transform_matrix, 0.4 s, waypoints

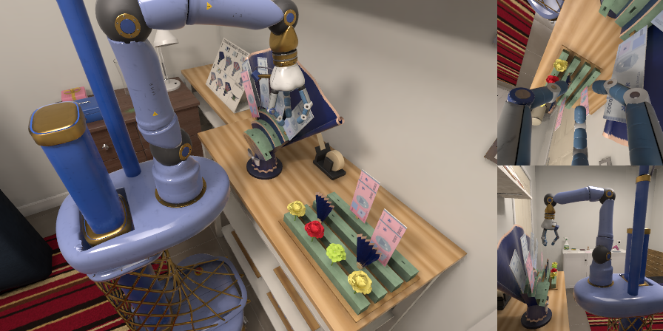R 396 -109 357, 9 -14 -99, 100 4 8, 39, tips 0 -28 146, 24 14 146, -24 14 146. Base. Camera -6 -645 754, 34 68 -65, 89 -46 -2
matrix: -0.028 0.996 0.088 0.396 0.990 0.040 -0.137 -0.109 -0.140 0.084 -0.987 0.357; gripper: 0.039; thumb: 0.000 -0.028 0.146; index: 0.024 0.014 0.146; middle: -0.024 0.014 0.146
base: 0.000 0.000 0.000

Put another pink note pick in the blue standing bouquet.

matrix: -0.019 0.999 0.049 0.424 0.988 0.026 -0.150 -0.253 -0.151 0.045 -0.987 0.325; index: 0.023 0.013 0.146
